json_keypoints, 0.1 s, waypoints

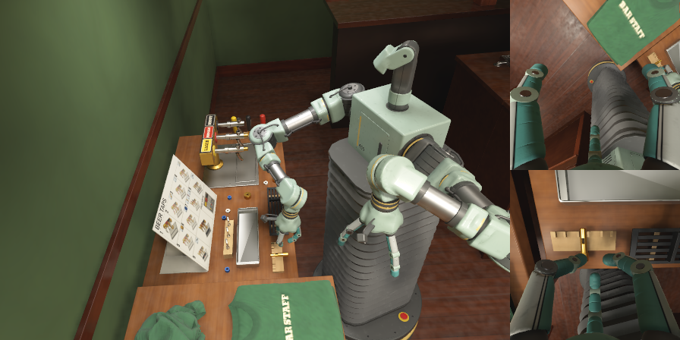R 425 -21 83, 16 -7 -98, -76 -64 -8, 29, tips 0 -23 147, 19 11 146, -20 11 146. L 334 360 450, 0 0 -100, 84 -54 0, 142, tips 0 82 147, 71 -41 147, -71 -41 147. Base. Camera 758 808 1204, -22 -73 -65, -93 35 -8
{"right": {"points": [406.4, -12.6, 200.8, 444.1, -5.5, 84.5, 406.7, -36.8, 80.8], "thumb": [0.0, -22.7, 146.6], "index": [19.2, 11.0, 146.2], "middle": [-19.6, 11.3, 146.2]}, "left": {"points": [334.2, 360.4, 569.9, 402.0, 316.3, 449.8, 265.7, 404.1, 450.0], "thumb": [0.0, 82.0, 146.6], "index": [71.1, -41.0, 146.5], "middle": [-71.1, -41.0, 146.5]}, "base": [0.0, 0.0, 0.000]}

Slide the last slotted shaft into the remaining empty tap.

{"right": {"points": [405.6, 12.3, 182.7, 443.6, 20.2, 66.6, 406.8, -11.2, 62.6], "thumb": [0.0, -22.1, 146.7], "index": [19.3, 11.2, 146.3], "middle": [-19.5, 11.4, 146.2]}, "left": {"points": [334.2, 359.1, 570.1, 402.0, 315.1, 450.0, 265.8, 402.9, 450.3]}, "base": [-0.3, -0.1, 0.000]}
